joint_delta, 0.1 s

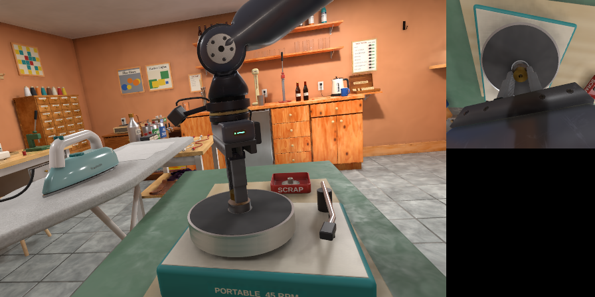R joints -28 53 65 0 61 167, 552 258 143, 0 0 -100, 65 -76 0, 28. Torso joints 538. Base. Camera 350 627 303, 50 -84 -20, -86 -49 -12

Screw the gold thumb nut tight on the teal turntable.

R500500500500501510517 B500500500
